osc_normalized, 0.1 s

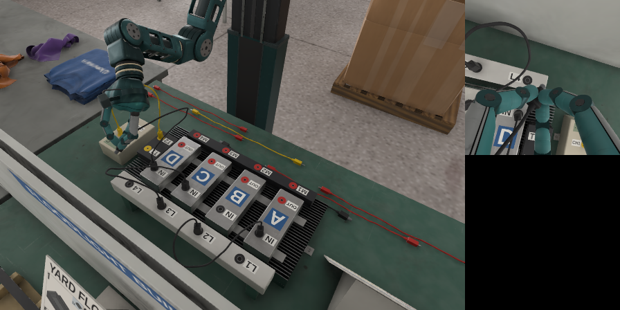R 645 47 258, 50 -5 -87, -23 -97 -8, 5, tips 0 -16 151, 2 1 150, -13 7 151. Base. Camera 917 548 769, -57 -36 -74, -55 83 3

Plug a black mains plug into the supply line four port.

[0.024, 0.006, -0.028, 0.132, 0.092, -0.137, 0.94, 0.000, 0.000, 0.000, 0.000, 0.000, 0.000, -0.006, 0.000, 0.006, 0.000, 0.000, 0.000]
